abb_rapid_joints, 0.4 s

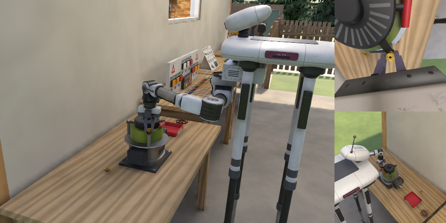R joints -98 93 84 123 84 94 53, 566 235 236, 0 0 -100, -98 -19 0, 23. Torso joints 668. Base. Camera -17 1576 850, 32 -89 -33, -94 -35 3
MoveAbsJ [-97.6,93.4,83.6,123.3,83.9,93.5,53.1], vmax, fine, tool0;
g_MoveTo 23.2;
Set_torso [667.8];
Set_base [0.0,0.0,0.0];

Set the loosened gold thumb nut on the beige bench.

MoveAbsJ [-97.9,95.7,84.6,123.4,82.7,91.5,-1.7], vmax, fine, tool0;
g_MoveTo 12.1;
